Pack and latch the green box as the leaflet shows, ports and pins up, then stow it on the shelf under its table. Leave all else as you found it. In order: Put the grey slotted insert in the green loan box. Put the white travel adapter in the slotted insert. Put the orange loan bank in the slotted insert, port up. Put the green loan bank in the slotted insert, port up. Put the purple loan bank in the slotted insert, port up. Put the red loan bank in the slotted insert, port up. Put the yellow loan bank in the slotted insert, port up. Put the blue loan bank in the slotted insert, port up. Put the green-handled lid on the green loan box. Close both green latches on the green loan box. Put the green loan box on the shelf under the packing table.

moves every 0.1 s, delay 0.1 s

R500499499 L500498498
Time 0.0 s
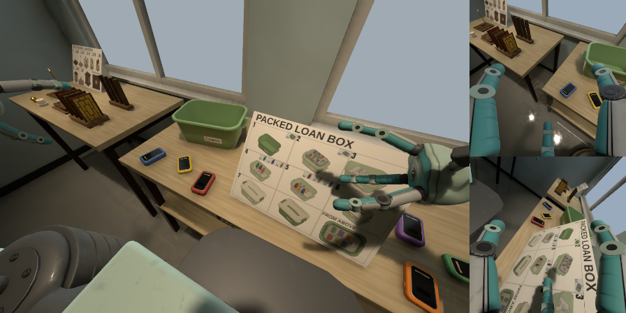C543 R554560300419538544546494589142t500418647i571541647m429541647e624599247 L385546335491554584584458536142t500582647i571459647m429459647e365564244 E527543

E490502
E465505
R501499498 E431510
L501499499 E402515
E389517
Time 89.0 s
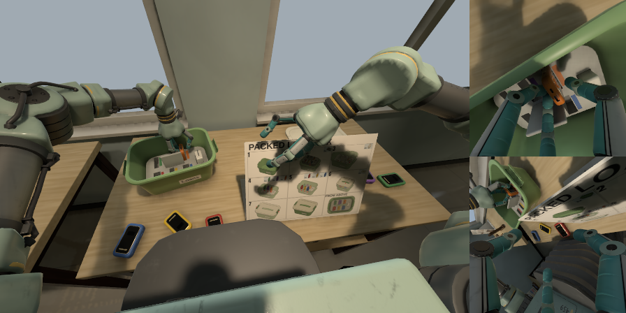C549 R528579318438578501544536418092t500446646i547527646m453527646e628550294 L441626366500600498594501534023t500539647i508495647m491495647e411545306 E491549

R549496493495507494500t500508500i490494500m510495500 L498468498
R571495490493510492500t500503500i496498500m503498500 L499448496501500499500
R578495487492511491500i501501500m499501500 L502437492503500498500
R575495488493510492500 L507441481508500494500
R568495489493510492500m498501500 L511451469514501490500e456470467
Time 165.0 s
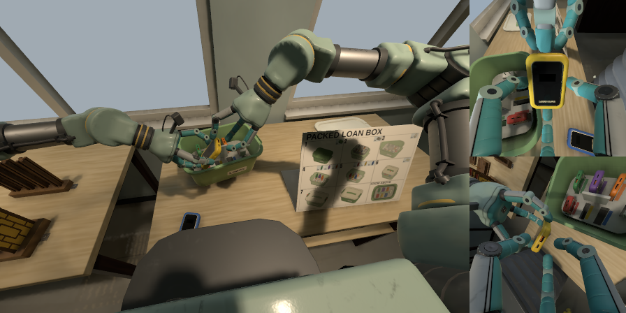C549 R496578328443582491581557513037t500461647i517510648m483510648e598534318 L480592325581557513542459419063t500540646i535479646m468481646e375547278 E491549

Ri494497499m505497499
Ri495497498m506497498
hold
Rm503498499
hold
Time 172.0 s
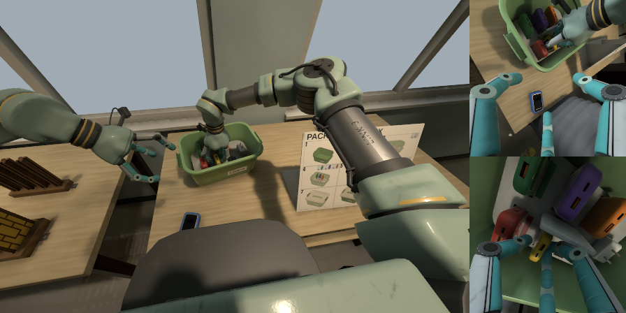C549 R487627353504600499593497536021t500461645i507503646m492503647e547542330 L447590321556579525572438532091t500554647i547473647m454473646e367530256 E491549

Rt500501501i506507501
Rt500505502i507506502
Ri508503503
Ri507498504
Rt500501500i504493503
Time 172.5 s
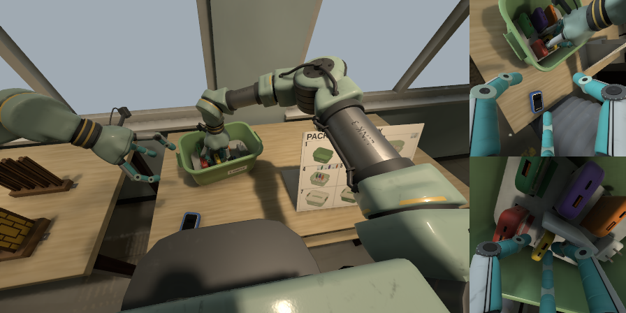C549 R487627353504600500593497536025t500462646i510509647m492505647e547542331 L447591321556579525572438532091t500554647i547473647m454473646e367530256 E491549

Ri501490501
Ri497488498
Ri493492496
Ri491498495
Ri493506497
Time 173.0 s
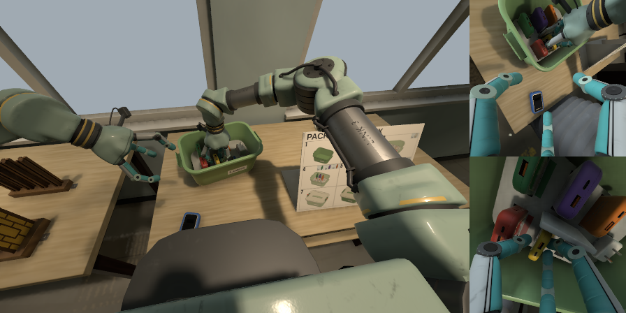C549 R487627353504600499593497536022t500462646i509499647m492505647e547542330 L447591321556579525572438532091t500554647i547473647m454473646e367530256 E491549

Ri497513499
R501499498i501511500
R501499498t500499500i503503501
Ri503497501
Ri503496501
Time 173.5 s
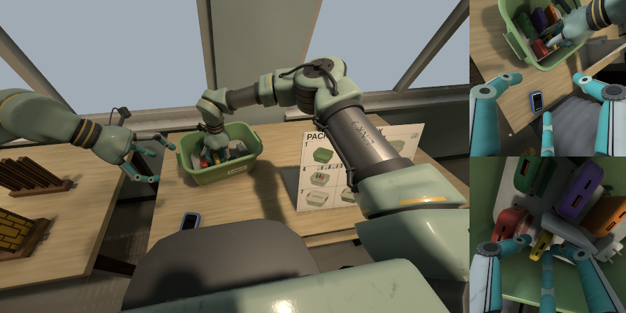C549 R487627353504600499593497536024t500462646i506509646m491505647e547542330 L447591321556579525572438532091t500554647i547473647m454473646e367530256 E491549

Rt500499501
hold
Ri500499500
hold
R502491499
R503478499
R503461499
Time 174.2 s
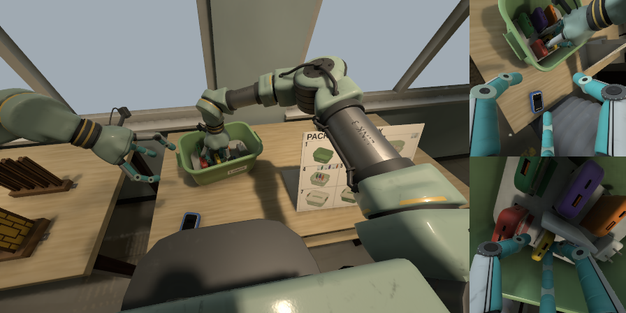C549 R487626353504600499593497537024t500461647i508505646m491505647e547542330 L447591321556579525572438532091t500554647i547473647m454473646e367530256 E491549

R503447499
R510440496503503505500
R523440491508508513500
R539447485514513522500
R553456481517517530500
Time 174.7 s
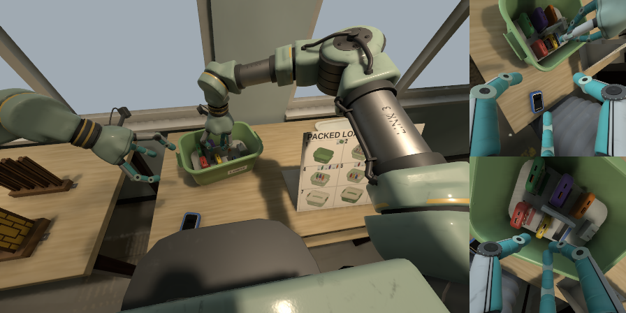C549 R491606352497600504595502532023t500461647i508505646m491505647e554530328 L448591321557579525572438532091t500554647i547473647m454473646e367530256 E491549

R560463477518519536500
R564467475518520541500
R557471475515518539500
R540480481510513528500
R521488488
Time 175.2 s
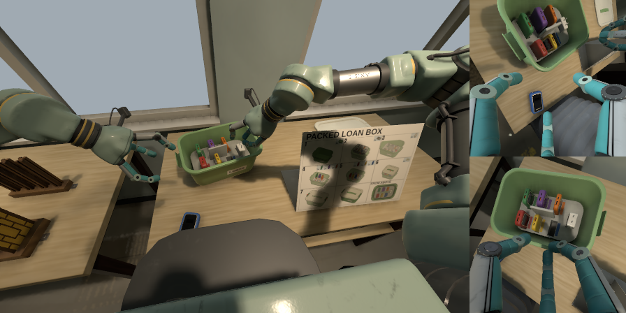C549 R511593346456584532590542514023t500461647i508505646m491505647e601532316 L447590321556579525572438532091t500554647i547473647m454473646e366530256 E491549

hold
R500498498
hold
hold
B499502500
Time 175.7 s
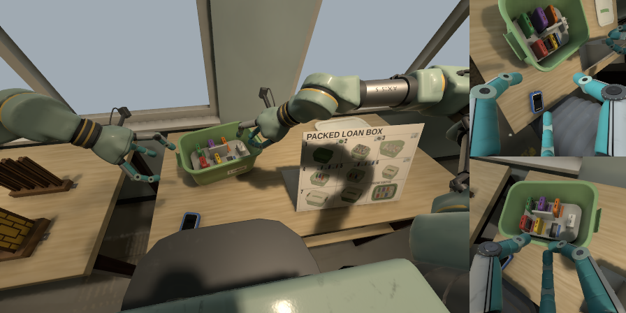C549 R514591344450579536586549511023t500461647i508505646m491505647e612537310 L447591321556579525572438532091t500554647i547473647m454473646e366530256 E491549

B493511500
B485524500
B480532500
B481531500
B487521501
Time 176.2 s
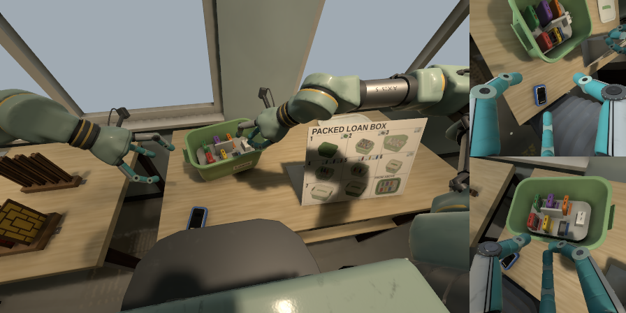C549 R513591343450579536586549511023t500461647i508505646m491505647e612536310 L446590320556579525572439532091t500554647i547473647m454473646e366530256 E491549

hold
hold
hold
hold
hold
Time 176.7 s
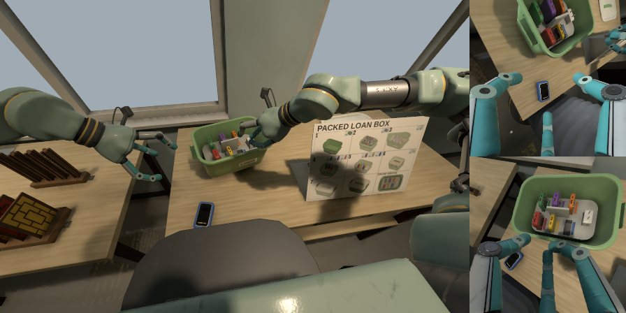C549 R514592344450579536586550510023t500461647i508505646m491505647e611537308 L448591321556579524573439532091t500554647i547473647m454473646e365530256 E491549

hold
hold
hold
hold
hold
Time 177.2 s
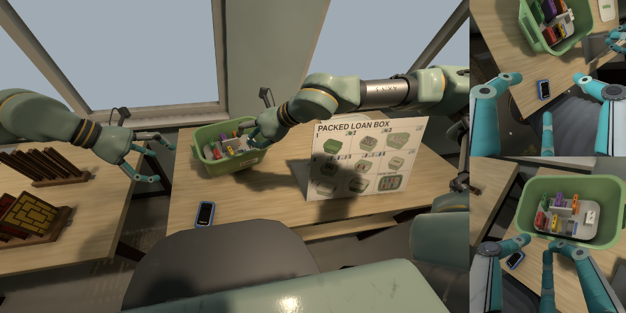C549 R514591344451579536587549511023t500461647i508505646m491505647e612537310 L447591321557579525572438532091t500554647i547473647m454473646e367530257 E491549

hold
hold
hold
hold
L514516489496500508500
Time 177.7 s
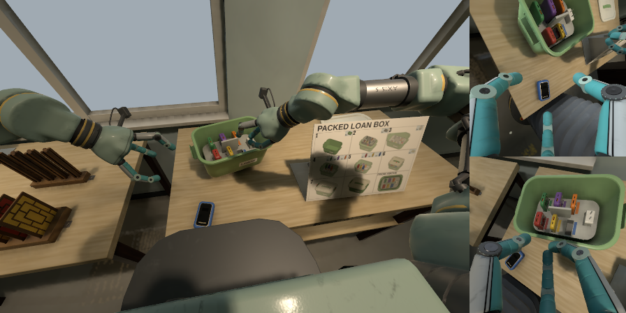C549 R514591344451579536586549511023t500461647i508505646m491505647e612537310 L447590321556579525572438532091t500554647i547473647m454473646e366530256 E491549

L527533479493500517500e526483541
L539546470490500524500e543477562
L543552467489500527500
L544553466489499527500
L544554466489499527500
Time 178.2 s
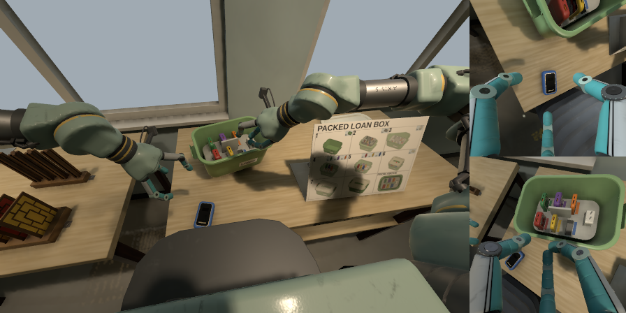C549 R514591344451579536586549511023t500461647i508505646m491505647e612537310 L458605312536592515584461537091t500554647i547473647m454473646e376524271 E491549

L542554466489499526500
L539554469490499524500
L530553475492500519500e583525556
L521550483495500513500
L511536490
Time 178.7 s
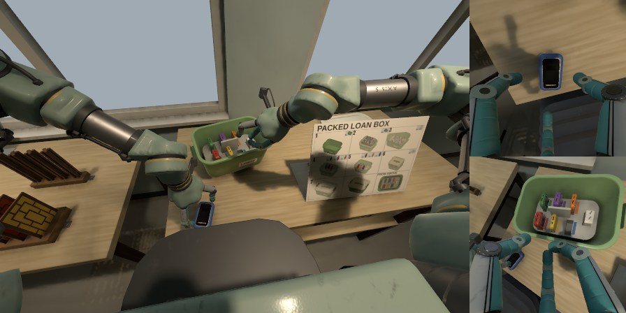C549 R514591344450579536586549511023t500461647i508505646m491505647e611537309 L471627301504600501591496541091t500554647i547473647m454473646e410525301 E491549

L504520494
hold
hold
hold
hold
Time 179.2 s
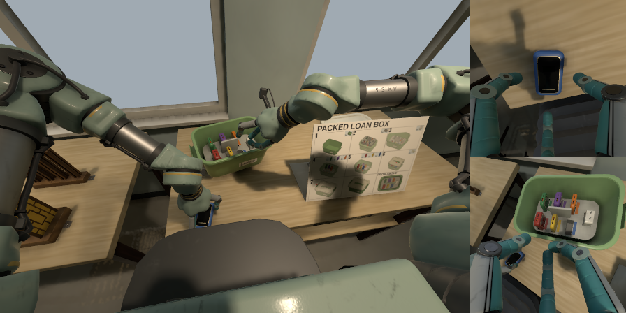C549 R514591344450579536586549511023t500461647i508505646m491505647e612537310 L473634299500600500591500541091t500554647i547473647m454473646e419532307 E491549

hold
hold
L498499499
L497499499
hold
hold
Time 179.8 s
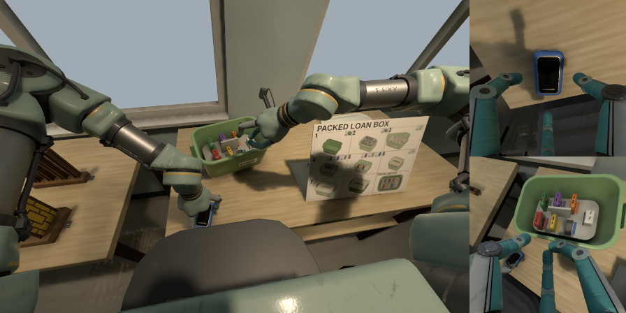C549 R514591344450579536586549511023t500461647i508505646m491505647e612537309 L473634299500600500591500541091t500554647i547473647m454473646e418532307 E491549

hold
hold
L501511498
L502522498
L502530498
L501531498
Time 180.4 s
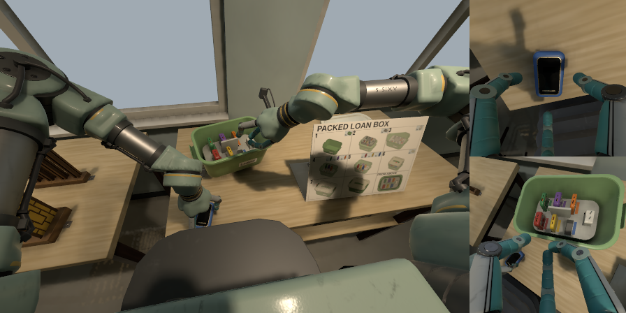C549 R514591344450579536586549511023t500461647i508505646m491505647e612537310 L473637299500600500591500541091t500554647i547473647m454473646e419534308 E491549

L500525499e499531504
L499518498e494525502
L499510498e494519500
hold
hold
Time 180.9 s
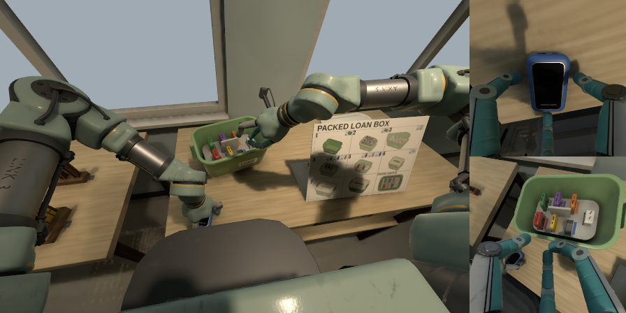C549 R514591344450579536586549511023t500461647i508505646m491505647e612536309 L473646299500600500591500541091t500554647i547473647m454473646e419544309 E491549

L499500499
hold
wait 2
Lt500496500i497502500m504502500
Lt500495500i496502500m504503500
Lt500495500i496502500m504503500
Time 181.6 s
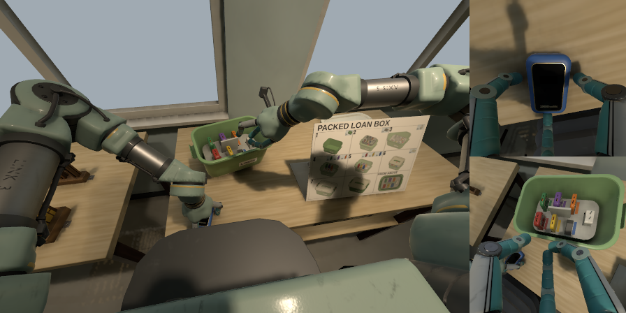C549 R514590344450579536586549511023t500461647i508505646m491505647e612536309 L473646299500600500591500541090t500553647i546473647m454473646e418545309 E491549

Lt500495500i496503500m504503500
Lt500495500i496503500m504502500
Lt500495500i496503500m505502500
Lt500495500i496502500m504502500
Lt500495500i495502500m504502500
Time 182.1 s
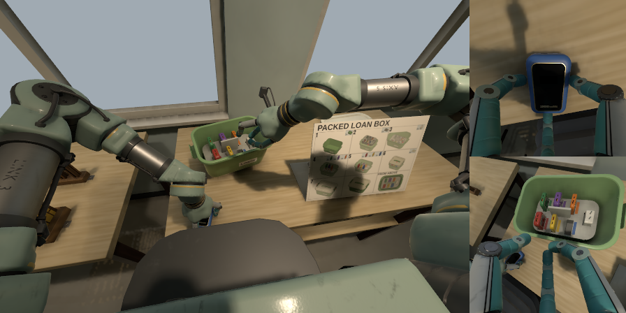C549 R514590344450579536586549511023t500461647i508505646m491505647e612536309 L473646299500600500591500541075t500545647i540477647m461477647e418545309 E491549

Lt500501500i495502500m504503500
Li495503500m499500500
Lt500495499i495503499m505503499
Lt500486498i487508497m514508497
L500499499t500480495i479512493m522513493
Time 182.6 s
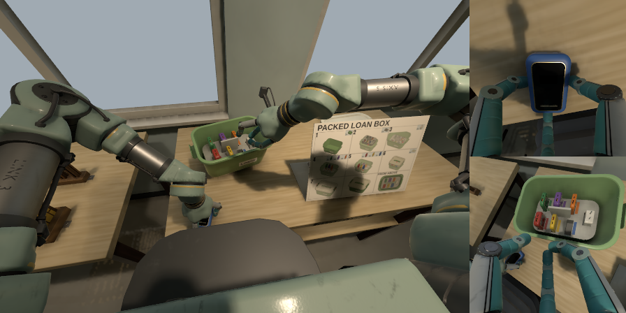C549 R514590344450579536586549511023t500461647i508505646m491505647e612536309 L473646299500600500591500541069t500544647i535479647m463479647e418545309 E491549

Lt500481495i478514492m522513493
Li478515492
Lm519511494
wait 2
R501483490492495501500e504500497 L499492499
R503467482483489502500e506495494 L499485499
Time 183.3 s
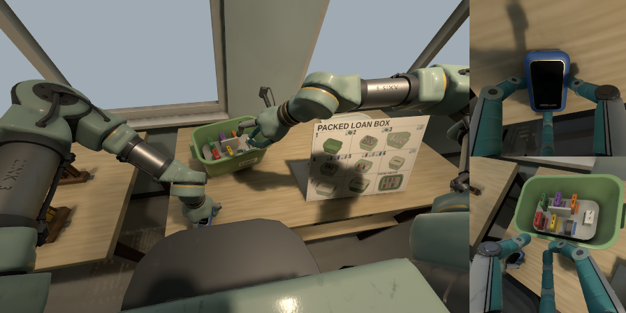C549 R514590344450579536586549511023t500461647i508505646m491505647e612536309 L473646299500600500591500541063t500540646i534479646m467481646e418545309 E491549

R504453473475483503500e505492494 L500470500500502499500
R502448468471480504500 L502455501501504498500i479516492m519510494
R493462469475481504500 L506444509503514491500
R483486475482486504500 L512439518505525483500
R481503483489492502500 L516441526509536475500
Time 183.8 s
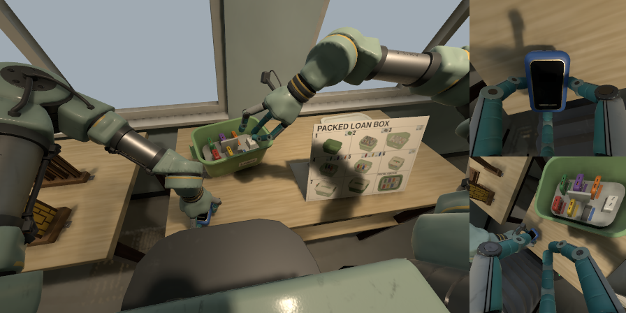C549 R515577335445583503583555512023t500461647i508505646m491505647e613534308 L474636300503600501593497537063t500540646i534479646m467481646e416536307 E491549

R486508491 L519444531513543471500
L521447534519545470500e452493470
L523448535523545469500e456504473
L523449535528543470500e459514476
L522451535531540470500i479517492m519510494e465527481
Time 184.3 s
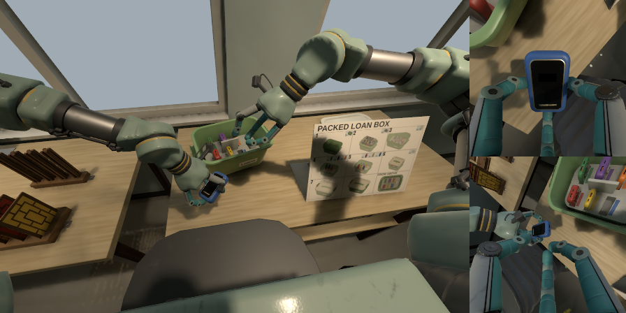C549 R511578330443582491581557512023t500461647i508505646m491505647e610536311 L483614312540592506591462482063t500540646i534479646m468481646e398528296 E491549

L522451535534538471500
L522452535537535472500
L517460529533527477500
L510474518523517485500e489538497
L504486508512508492500e494523498
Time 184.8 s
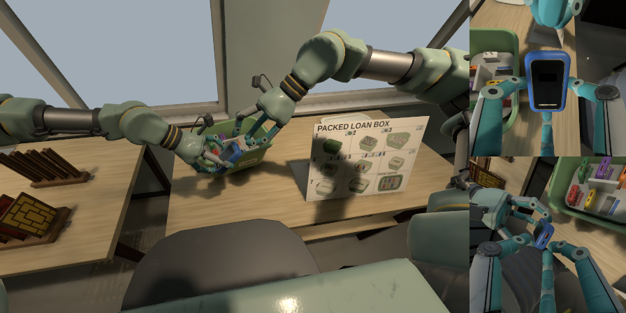C549 R511578330443582491581557512023t500461647i508505646m491505647e610536311 L492597324572568511554454430063t500540646i534479646m468480646e387541290 E491549

L502494501e498515500
Le499507500
hold
hold
hold
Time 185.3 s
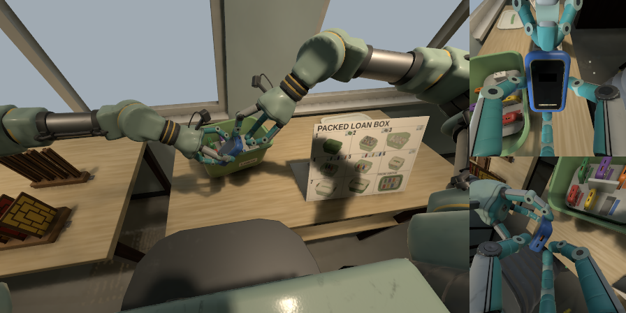C549 R511578330443582491581557512023t500461647i508505646m491505647e610536311 L494592328580559512542461418063t500540646i534479646m468480646e385546289 E491549

hold
R498499499 L501499498
hold
L501499497
hold
hold
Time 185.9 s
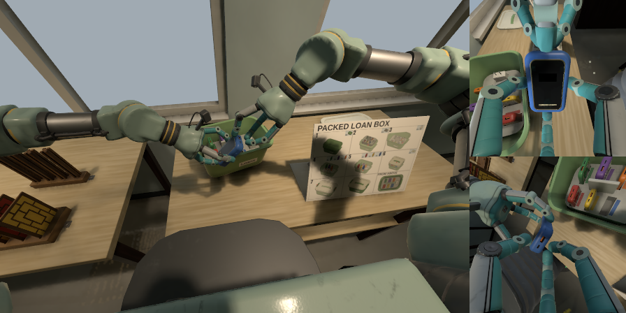C549 R510578330443582491581557512023t500461647i508505646m491505647e609535311 L494592328580559512542461418063t500540646i534479646m468480646e385546289 E491549

Lm518509494
hold
R499501499t500505500i496498501m505497500 L500498499
R494510497501499502500
R490519496502499503500t500505500i496497500
R489520495t500505500 Lt501482495i479517492m517509495
R491514496t500502500
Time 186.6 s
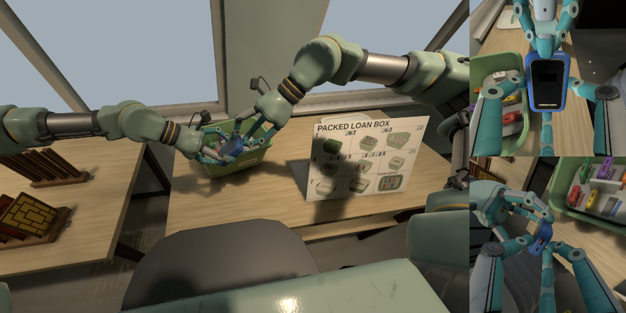C549 R509581330442581492580558513017t500466647i507503648m493503648e609537312 L494592328580559512542461418063t500540646i534479646m468480646e385546289 E491549

R494507497t500513496i483491489m517491489
R496502498t500524490i471484475m529484475
R497499498t500531485i464480464m536480464
R497498498t500530486i465481465m535481465
Ri465481466
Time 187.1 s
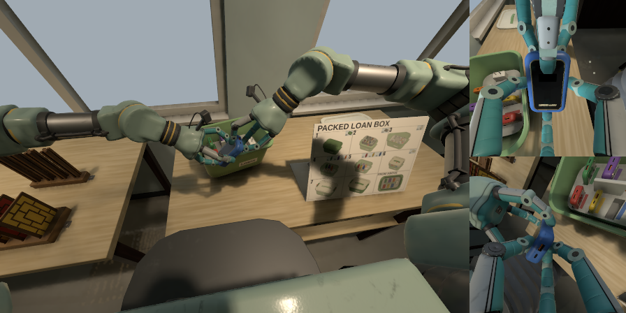C549 R507584330441581492579559514012t500468646i505502647m495502647e608539313 L494592328579559512542461418063t500540646i534479646m468480646e385546289 E491549

hold
hold
Lt501487497i485512495m511507497
L500498498t500496499i496504499m503502499
Lt500501500i501500500m500499500
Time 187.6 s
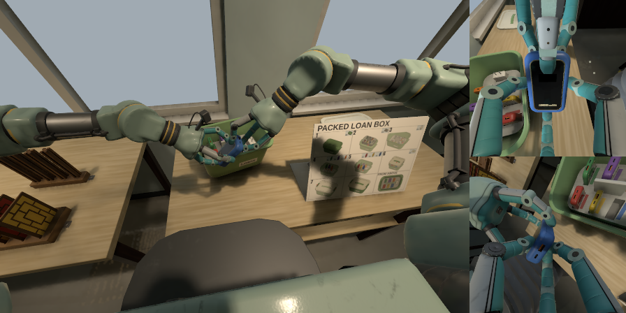C549 R506584330441581492579559514012t500469646i505502647m495502647e608539313 L494592328580559512542461418063t500540646i534479646m467480646e385546289 E491549

L498496498t500502500i502500500m499499500
L488489497t500503500i503499500m498499500
R500499503501499498500 L475482496500500501500t500504500i504499500m496498500
R502499524504496489500 L460480497502496505500t500513500i511495500m488494500
R505498549507493477500e455467520 L448484500505491511500t500510500m488494500
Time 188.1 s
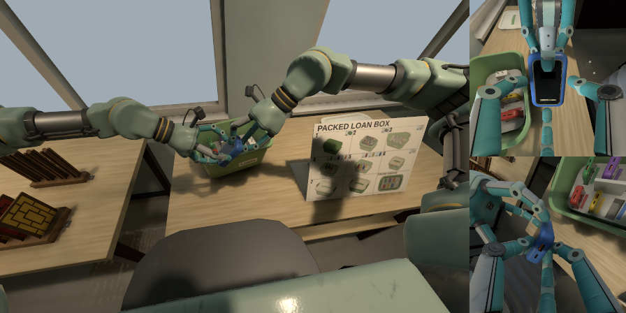C549 R506584330442581492580558515012t500469646i505502647m495502647e607539313 L490589327579560513542461418073t500545646i538477647m462477646e383545287 E491549

R507497569509490468500e434455525 L439493506509484519500m492496500
R508498578510489463500e419453525 L434502512512479525500i502499500m498499500
R509503578509488463500e410461523 L431508515514475529500
R510511573508489465500 L434509516515474529500
R508527553506492474500 L452505512512480522500
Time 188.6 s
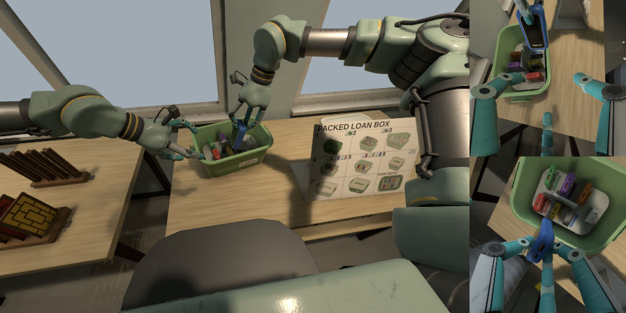C549 R510586357481598496593519531012t500469646i505502647m495502647e585525321 L466589331555575537568486428092t500554646i547473647m453472647e375533274 E491549

R506544531504495484500 L472502507
R504558513 L489499503
R503562505 L498499501501498503500
R502547501
hold
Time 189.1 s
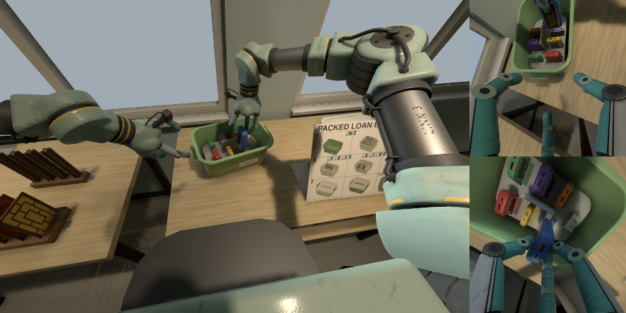C549 R512605368500600500593500537012t500469646i505502647m495502647e569529327 L455591334537579550578503437092t500554646i547473647m453473647e375528270 E491549

hold
hold
R501499497500500500500
R501499498
L501499499
